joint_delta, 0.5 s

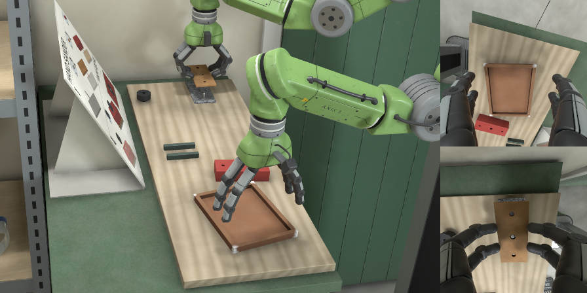R joints 29 -6 46 63 133 129 -75, 450 -405 65, -1 -1 -100, -100 1 1, 44, tips 18 -32 132, 18 28 130, -18 29 130, -18 -30 131. L joints 0 -10 46 75 122 145 -46, 478 196 104, 0 0 -100, 98 20 0, 126, tips 18 74 147, 18 -74 147, -18 -74 147, -18 74 147. Torso joints 822. Base. Camera 849 1221 870, -23 -82 -52, -97 24 6

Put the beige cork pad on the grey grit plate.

R504503488501515485507485t500503499i500495498m500495498r500506498
